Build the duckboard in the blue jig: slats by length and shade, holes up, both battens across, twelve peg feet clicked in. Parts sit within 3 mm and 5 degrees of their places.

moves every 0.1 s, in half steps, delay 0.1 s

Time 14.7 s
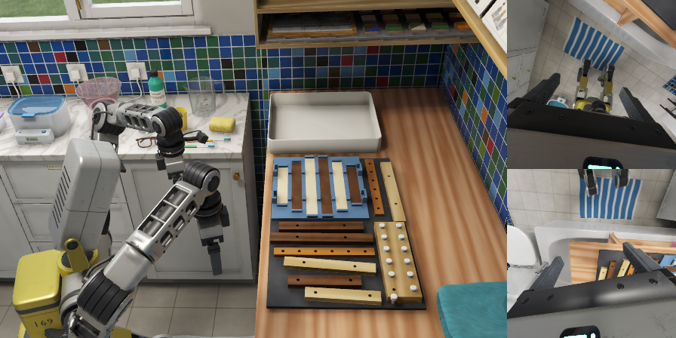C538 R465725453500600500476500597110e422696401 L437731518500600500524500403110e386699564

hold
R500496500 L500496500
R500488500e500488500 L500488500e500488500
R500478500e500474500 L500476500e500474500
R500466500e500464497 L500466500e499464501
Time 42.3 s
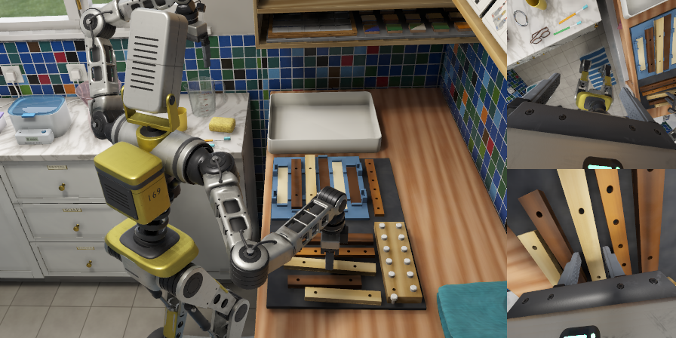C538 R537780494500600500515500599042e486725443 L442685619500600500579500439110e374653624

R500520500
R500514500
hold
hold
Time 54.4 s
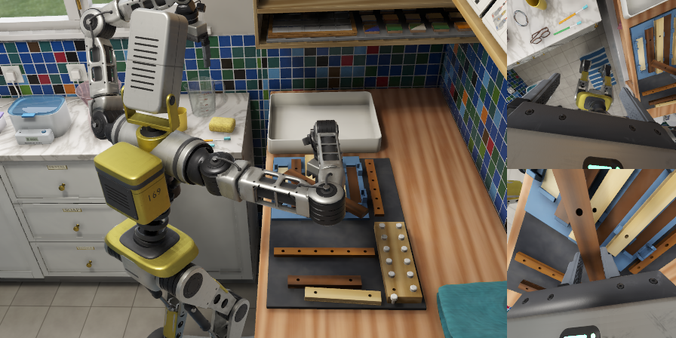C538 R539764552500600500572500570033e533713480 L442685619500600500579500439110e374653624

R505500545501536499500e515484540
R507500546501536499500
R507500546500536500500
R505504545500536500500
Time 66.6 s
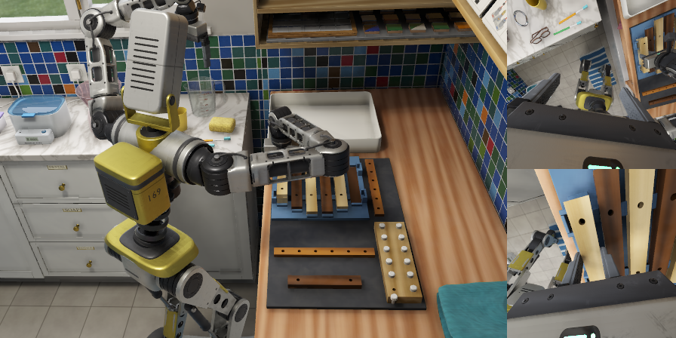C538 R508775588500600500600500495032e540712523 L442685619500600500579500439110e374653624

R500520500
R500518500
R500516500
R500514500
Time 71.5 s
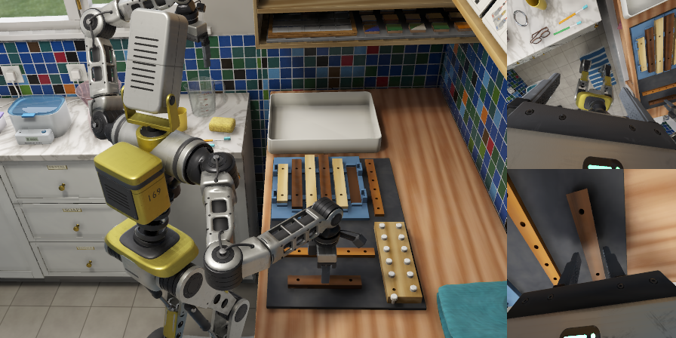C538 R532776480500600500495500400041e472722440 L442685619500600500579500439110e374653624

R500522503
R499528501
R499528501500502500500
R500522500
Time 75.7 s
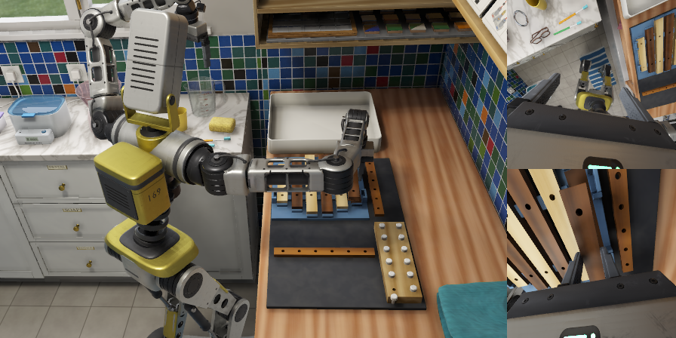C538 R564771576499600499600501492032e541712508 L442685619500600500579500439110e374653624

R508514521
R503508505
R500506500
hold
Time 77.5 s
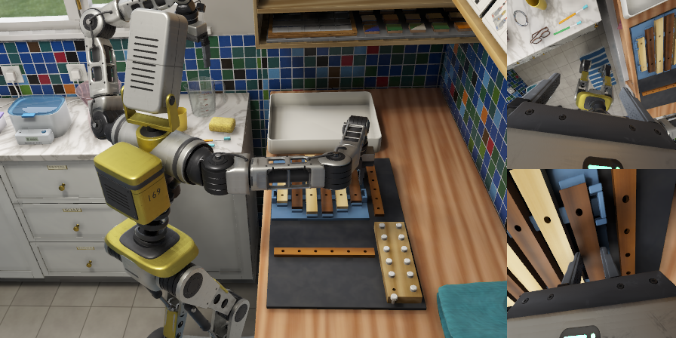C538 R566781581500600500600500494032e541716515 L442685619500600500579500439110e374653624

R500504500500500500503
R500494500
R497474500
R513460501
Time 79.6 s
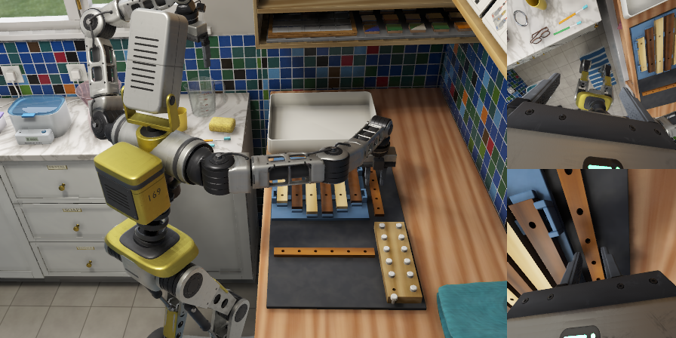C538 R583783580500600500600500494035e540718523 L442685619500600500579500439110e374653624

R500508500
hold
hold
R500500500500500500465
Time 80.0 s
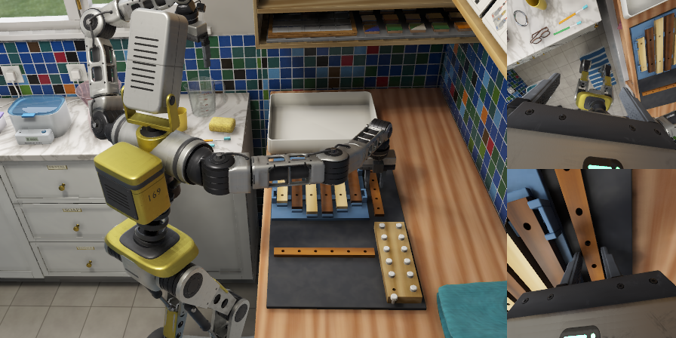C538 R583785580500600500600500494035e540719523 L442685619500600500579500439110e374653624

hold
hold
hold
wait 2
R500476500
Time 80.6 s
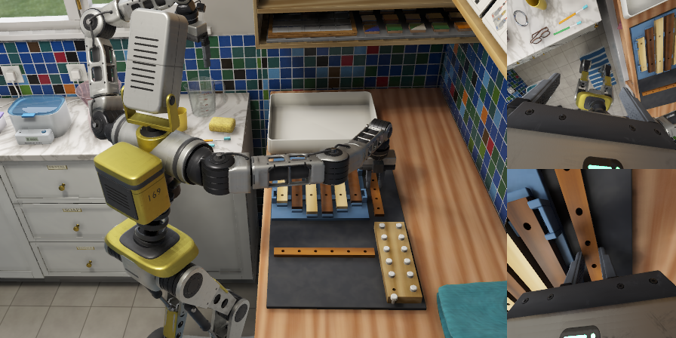C538 R583785580500600500600500494027e540719523 L442685619500600500579500439110e374653624

R499450501
R489440506500506500500e504468493
R479442508500516500500
R474458511500524500500
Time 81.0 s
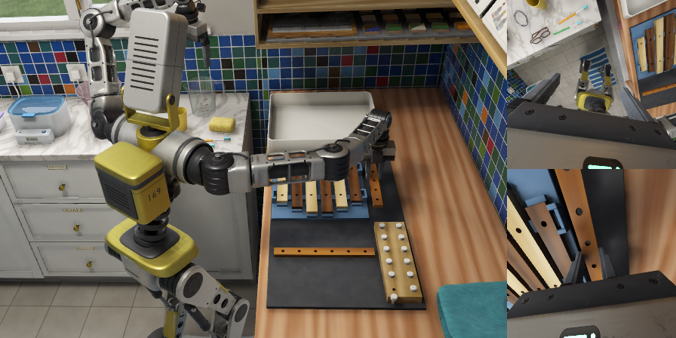C538 R581775581500600500600500491027e541715522 L442685619500600500579500439110e374653624

R470478513500532500500
R468488515500534500500
R470490513500534500500
R470492513500534500500
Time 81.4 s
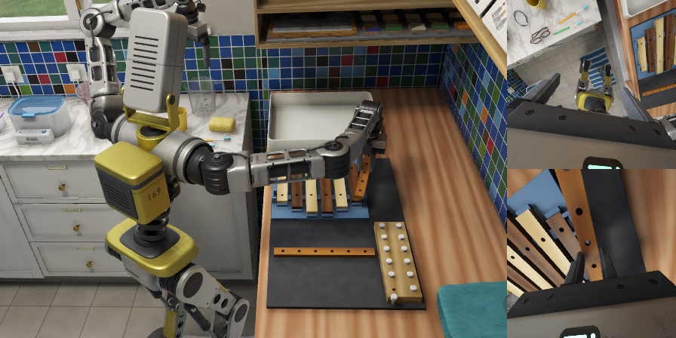C538 R575769584500600500595499467027e541712521 L442685619500600500579500439110e374652624

R468494515500534500500
R468496515500534503500
R467498513500534503500
R467498513500534500500
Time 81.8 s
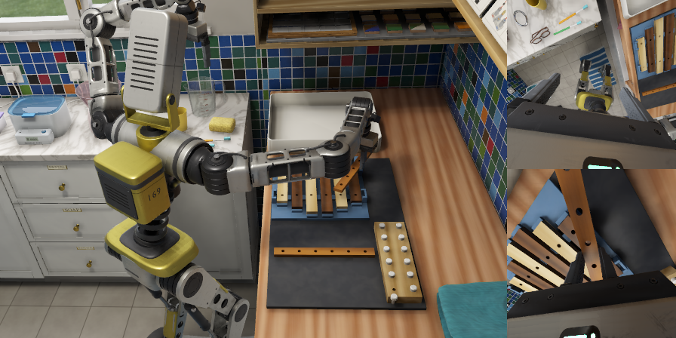C538 R568768587500600500583500444027e541711521 L442685619500600500579500439110e374652624

R470498513500536500500
R470498513500536500500
R467500513500534500500
R468500515500534500500
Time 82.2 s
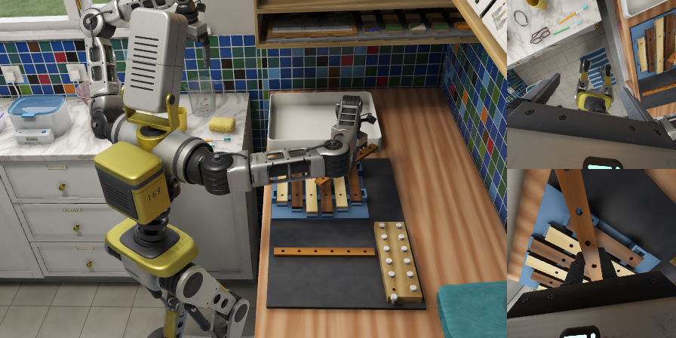C538 R562768590500600500567500426027e541711521 L442685619500600500579500439110e374652624

R468500515500534500500
R468502515500534500500e498490509
R468502515500534500500e498490509
R468500515500534500500
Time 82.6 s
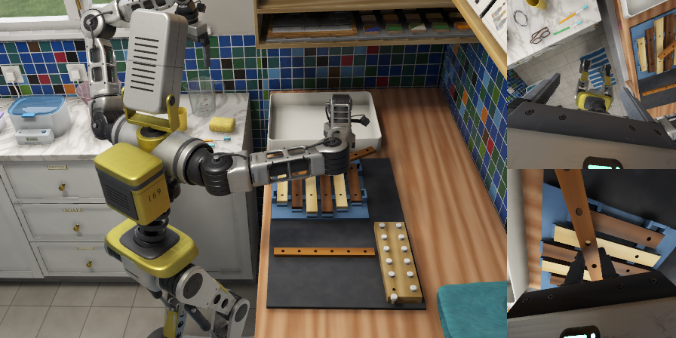C538 R554769594500600500542500409027e540710523 L442685619500600500579500439110e374653624

R467502513500534500500
R468504512500536500500
R470504513500534500500
R468506515500534500500
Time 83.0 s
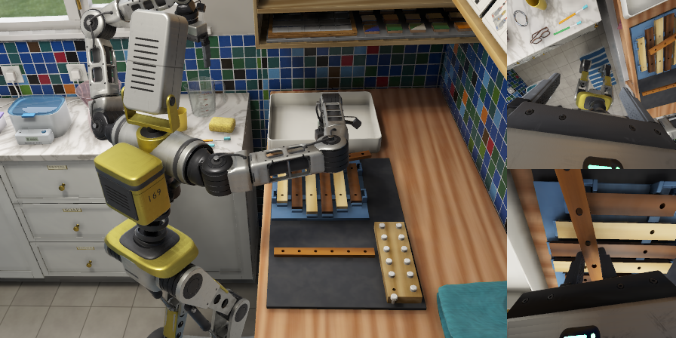C538 R546769597500600500516500401027e540710525 L442685619500600500579500439110e374653624

R465512515500532500500
R468520515500524500500
R474526511500512500500
R485522505
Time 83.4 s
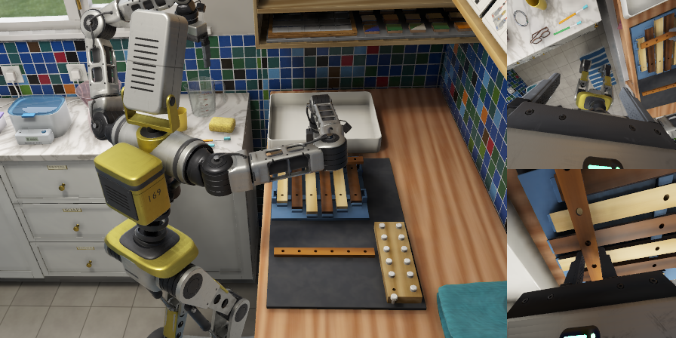C538 R539772600500600500496500400027e540711528 L442685619500600500579500439110e374653624

R494514500501502501500
R500506500
R501502501500500500500
hold
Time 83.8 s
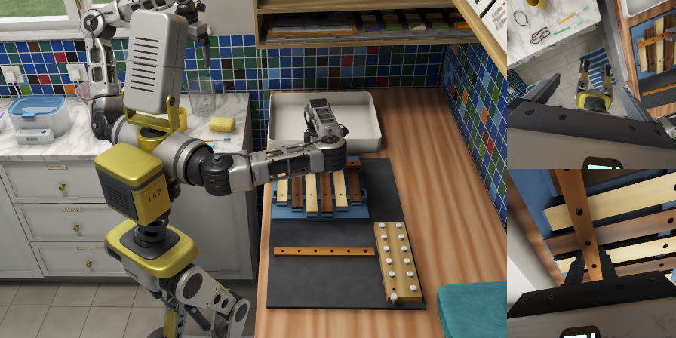C538 R538775600500600500494500400027e540712528 L442685619500600500579500439110e374653624

hold
hold
R499504499
R497506500
R499508499
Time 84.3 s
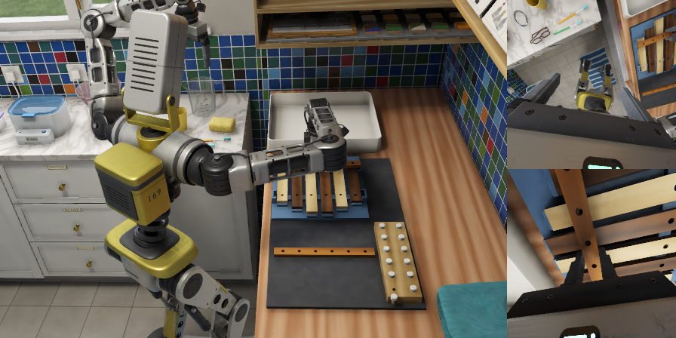C538 R538776601500600500495500400027e540712529 L442685619500600500579500439110e374653624

R500510500
R500510500
R500506500
R500502500
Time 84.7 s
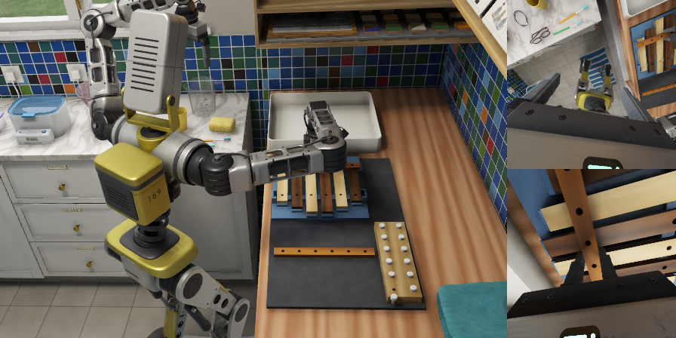C538 R538778600500600500495500400027e540713529 L442685619500600500579500439110e374653624

hold
hold
R500502500500500500510
R500502500500500500507
hold
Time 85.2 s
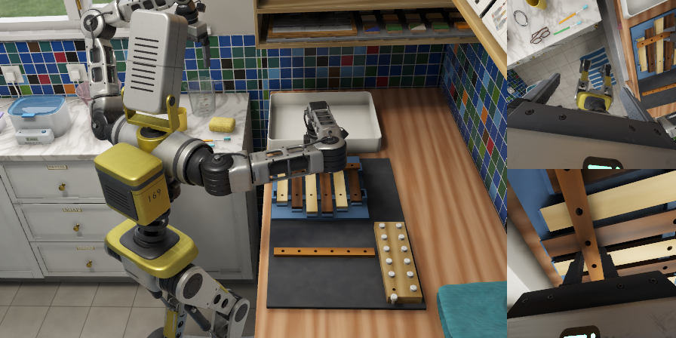C538 R538778600500600500495500400037e540713529 L442685619500600500579500439110e374653624

hold
R501488499
R501466496
R498458472
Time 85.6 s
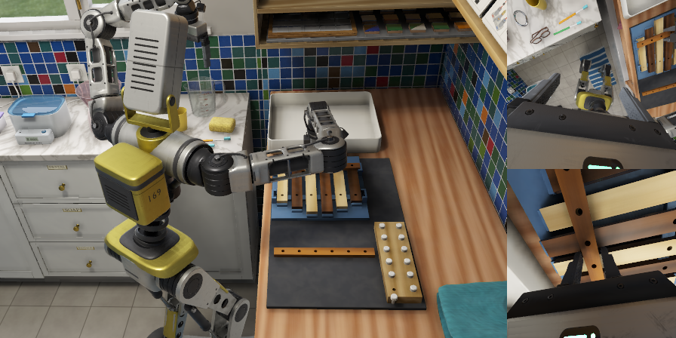C538 R538777600500600500495500400034e540713529 L442685619500600500579500439110e374653624

R498468436
R497480409500500500503
R498490400
R498496400
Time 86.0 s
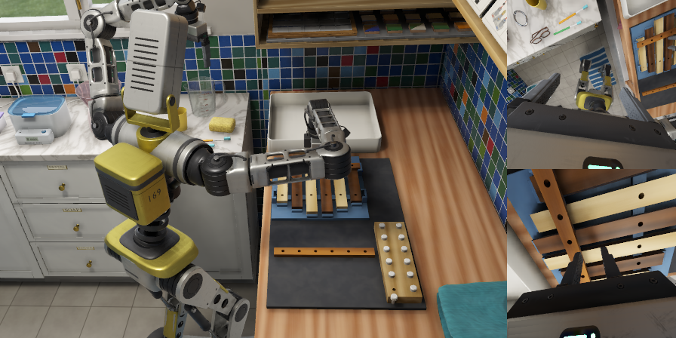C538 R537770588500600500495500400037e541710516 L442685619500600500579500439110e374653624

R497498398
R497500398
R498500400
R498500400497502500500
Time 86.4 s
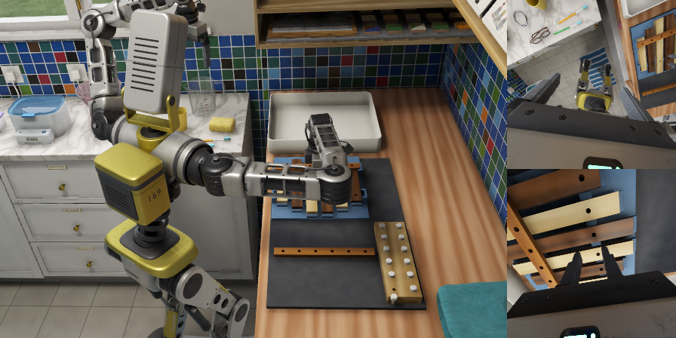C538 R537769565500600501495501400037e538712493 L442685619500600500579500439110e374653624

R498500400
R497500398
R497500398
R498502400
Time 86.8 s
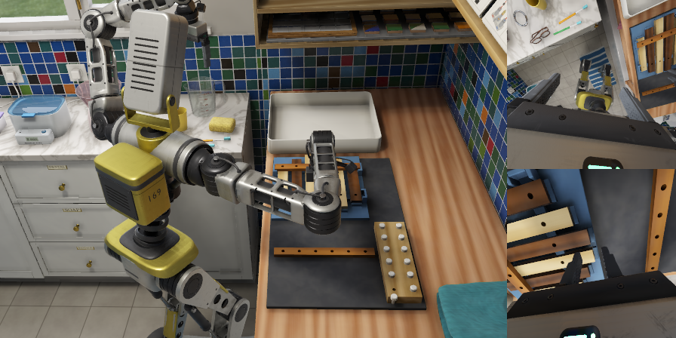C538 R536769543501600500494500400037e527715471 L442685619500600500579500439110e374653624

R498504400e419520423
R497510401e412522427
R497516407e411518437
R498524424e430510459
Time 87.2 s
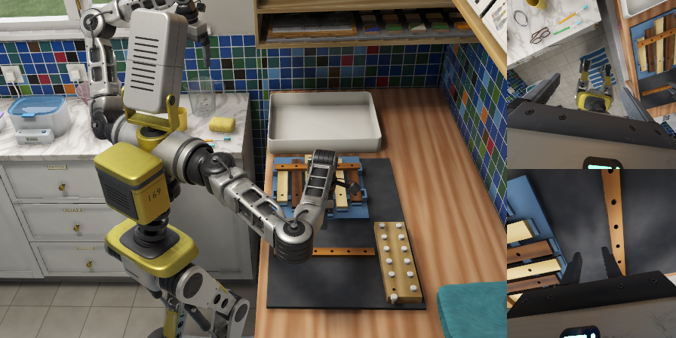C538 R535770523500600500494500400037e509719453 L442685619500600500579500439110e374653624

R498530451
R498528475
R501520490
R501510499
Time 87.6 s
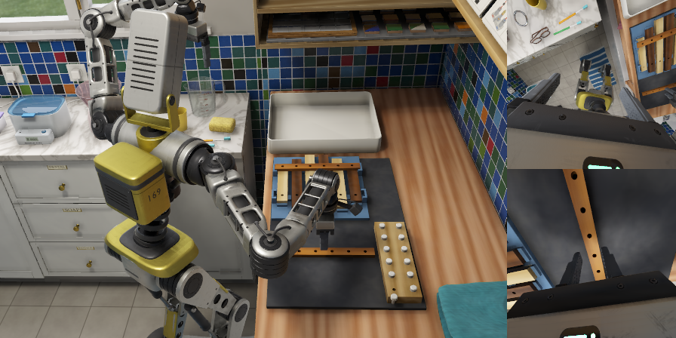C538 R534776508500600500494500400037e497721447 L442685619500600500579500439110e374653624

hold
hold
R501510501
R501520501
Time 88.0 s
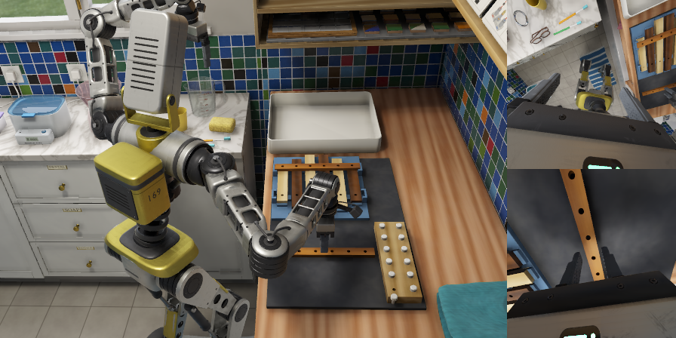C538 R535777508500600500494500400037e497721447 L442685619500600500579500439110e374653624

R500526500
R500526500
R500520500
R500514500
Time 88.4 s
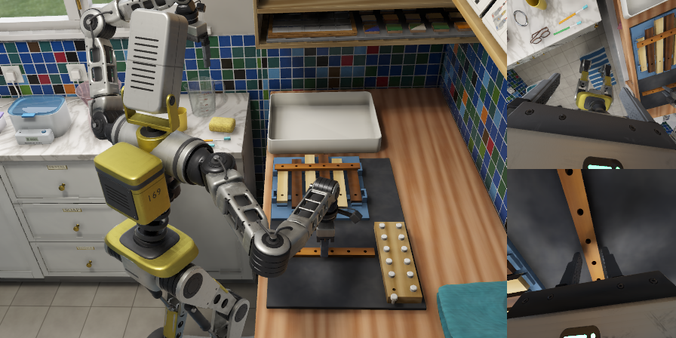C538 R535783508500600499494499400037e498720447 L442685619500600500579500439110e374653624

R500508500
hold
hold
R500500500500500500463
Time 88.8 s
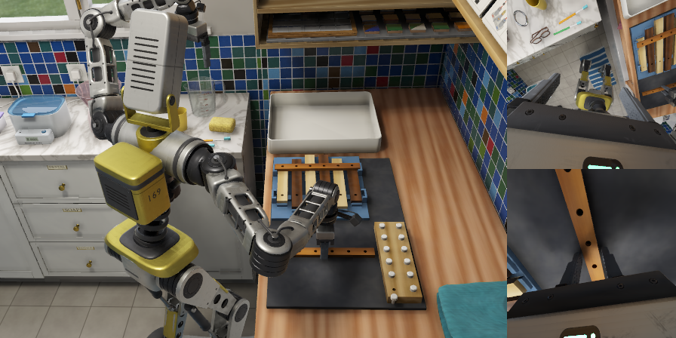C538 R535785508500600500494500400037e498720447 L442685619500600500579500439110e374653624

hold
hold
hold
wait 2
R500478500e496508499
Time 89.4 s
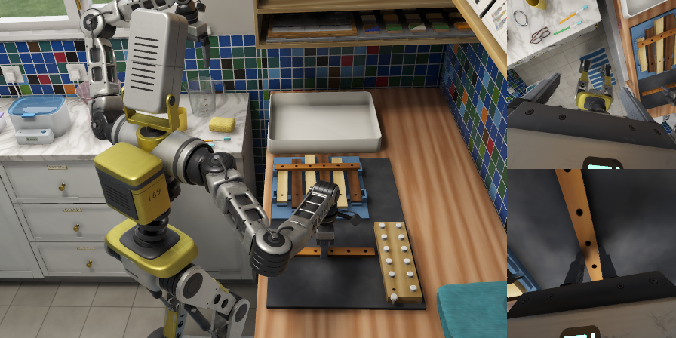C538 R535785508500600500494500400027e498720447 L442685619500600500579500439110e374653624

R500454503e496512499
R501434511
R500426527
R502442555
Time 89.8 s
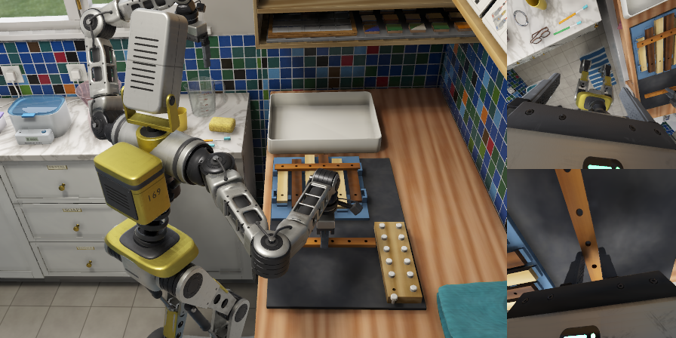C538 R535773510501600500494500400027e498721447 L442685619500600500579500439110e374653624

R502466582
R503484593
R500492596
R500498596
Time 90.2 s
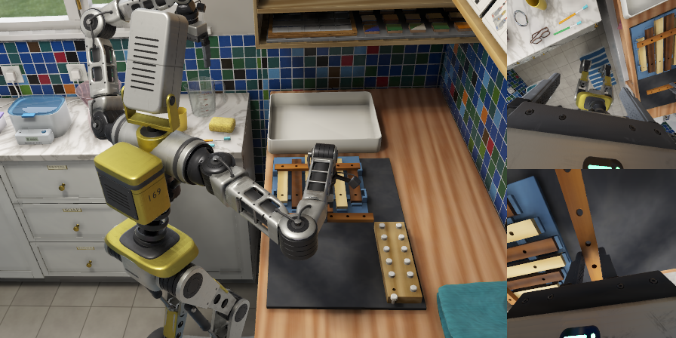C538 R535767528500600499494499400027e514718457 L442685619500600500579500439110e374653624

R503500596
R502502598
R500506596501498501500
R501514592e541486587
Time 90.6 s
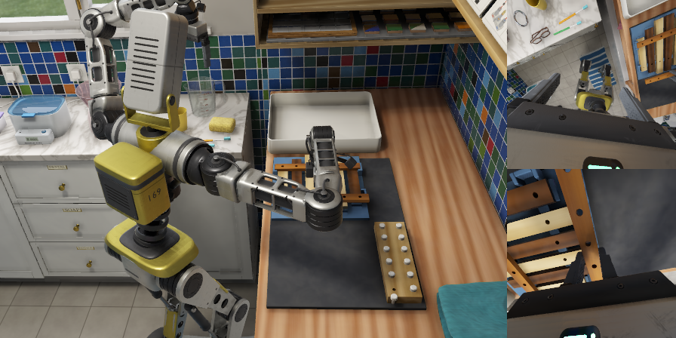C538 R536767550500600499494499400027e530714475 L442685619500600500579500439110e374653624

R502522582
R502528558501500499500
R500532530
R501524511
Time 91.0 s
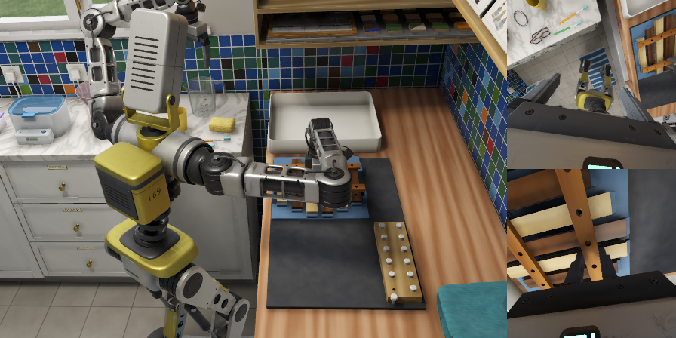C538 R536772565500600499495499400027e538712493 L442685620500600500579500439110e374653624

R500512503
R500506500
hold
hold
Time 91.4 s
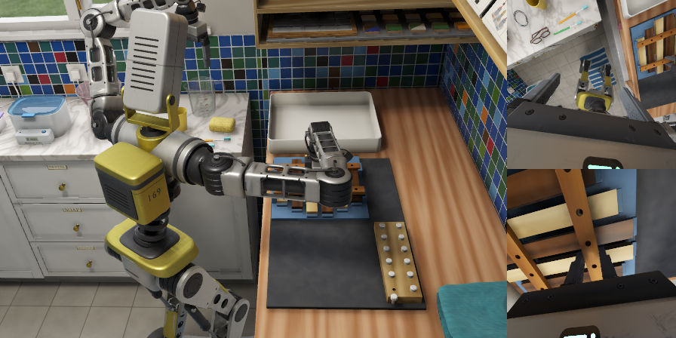C538 R536775566500600500495500400027e538713494 L442685619500600500579500439110e374653624

hold
R501504499
R501506499
R500508497
R500510497
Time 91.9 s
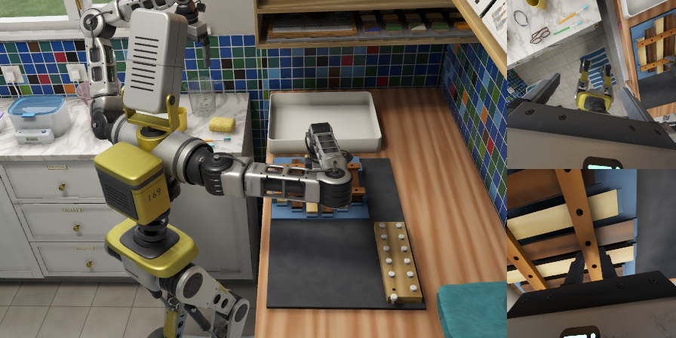C538 R536776566500600500495500400027e538713494 L442685619500600500579500439110e374653624

R500510500
R500508500
hold
hold
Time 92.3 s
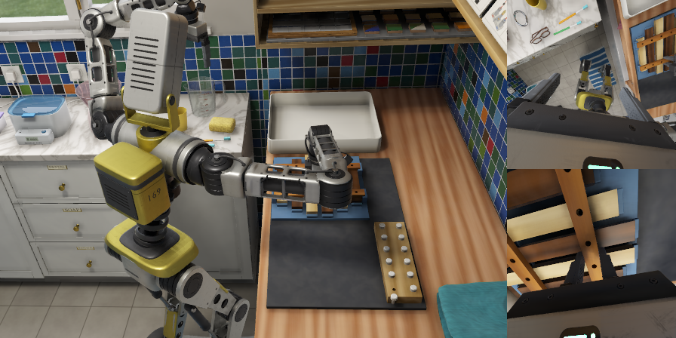C538 R536778565500600500495500400027e538714494 L442685619500600500579500439110e374653624

R500502500500500500510
R500502500500500500507
hold
hold
R500496500
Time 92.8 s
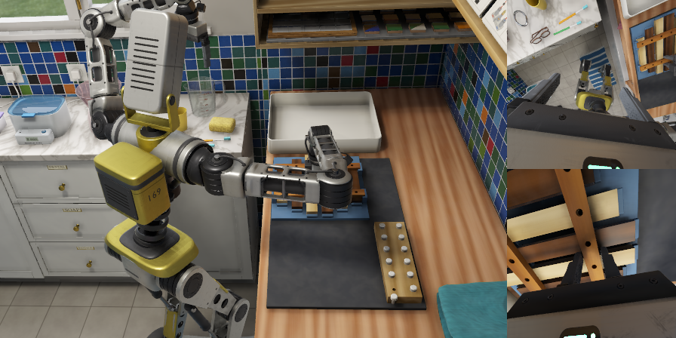C538 R536778565500600500495500400034e538714494 L442685619500600500579500439110e374653624

R500474500
R502454491
R515454459500492500500
R527466428500484500494
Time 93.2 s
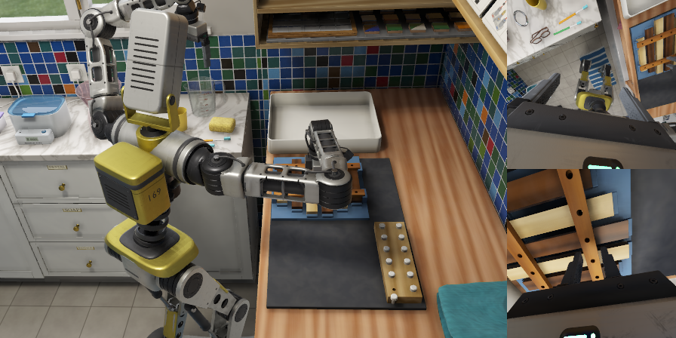C538 R537773565500600500495500400034e538713493 L442685619500600500579500439110e374653624

R531482417500474500500
R528492423499466501500
R528498429499464501500
R528500429500464500500
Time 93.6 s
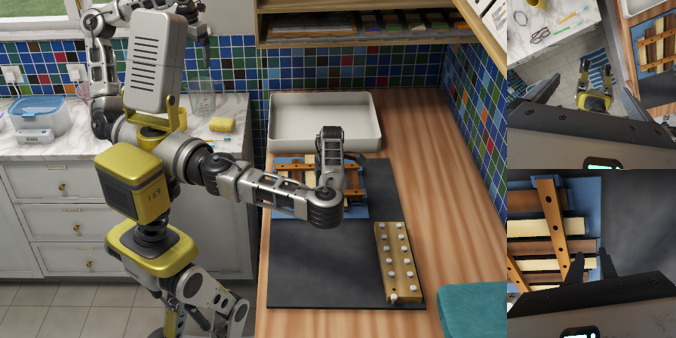C538 R543768546500600500517500401028e531714477 L442685619500600500579500439110e374653624

R527500428500464500500
R527500428500464500500
R527500428499464499500e461512457
R527500428499464499500e461516463
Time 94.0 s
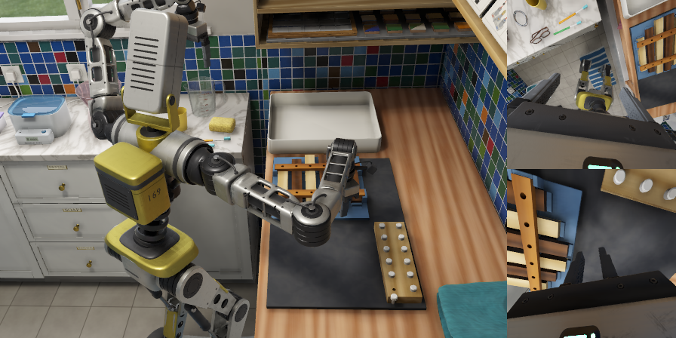C538 R549768530500600500543500410028e522716465 L442685619500600500579500439110e374653624

R527500430500464500500
R527500430500464500500
R527500428500464500500
R527500428500464500500
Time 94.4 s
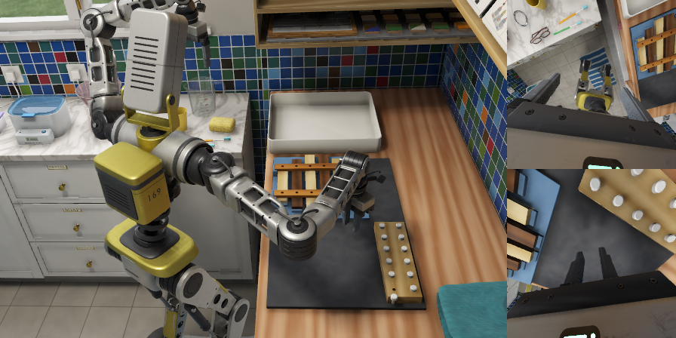C538 R555768514500600500566500425028e513718457 L442685619500600500579500439110e374653624

R526500429499464499500
R527500430499464499500e476506484
R528500429500464500500e478508486
R527500428500464500500e482506490
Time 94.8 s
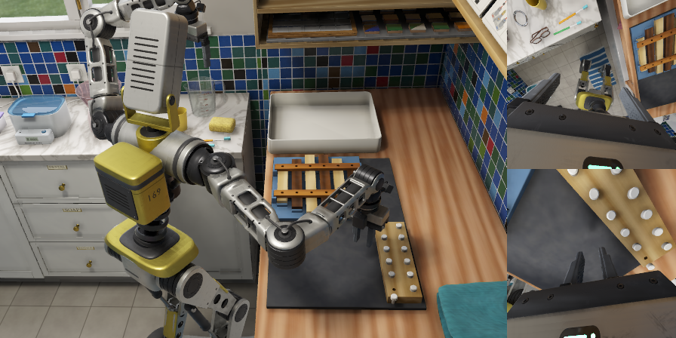C538 R561768498500600500584500446028e507719452 L442685619500600500579500439110e374653624

R527500428500464500500e482504490
R527500430499464499500e490498494
R526502429499464499500e491500495
R527502428500464500500e493500496
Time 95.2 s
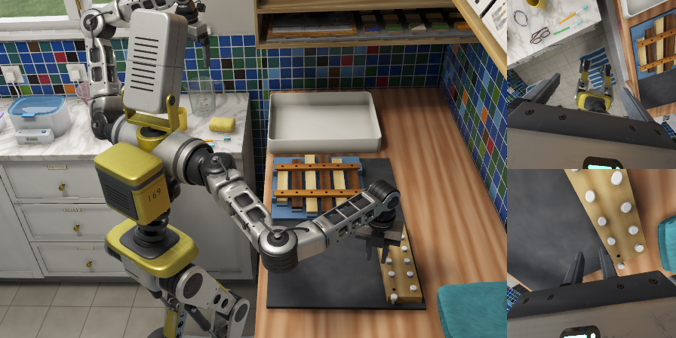C538 R566768484500600500594500467028e503720450 L442685619500600500579500439110e374653624

R531508423500466500500e500498500
R531512423499472499500e506498502
R523518438499482499500
R515522459
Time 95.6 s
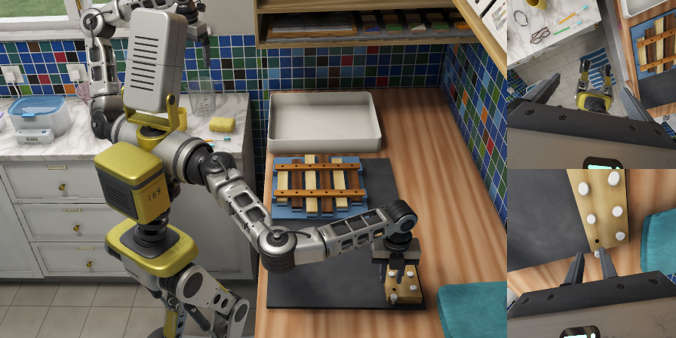C538 R573770465500600500600500493028e502720449 L442685619500600500579500439110e374653624

R507520480
R502514494
hold
hold
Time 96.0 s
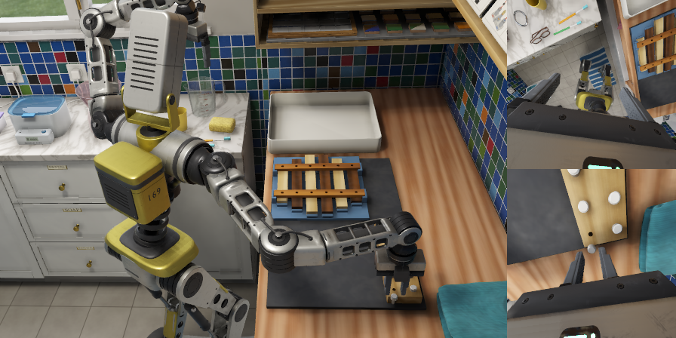C538 R574774461500600500600500494028e503720450 L442685619500600500579500439110e374653624

hold
R501512501
R501524501
R501524501500498500500
R500518500
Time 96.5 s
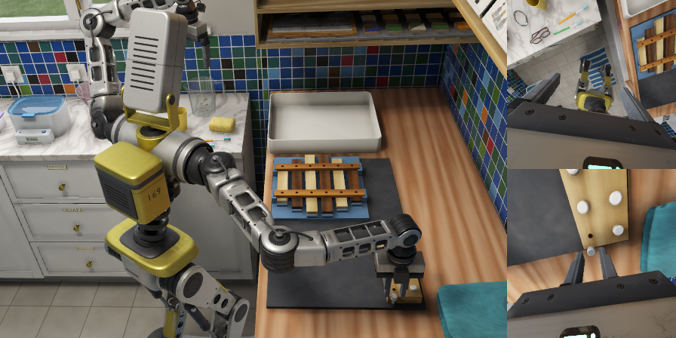C538 R574776461500600500600500494028e503720450 L442685619500600500579500439110e374653624

R500510500
hold
hold
R500500500500500500472
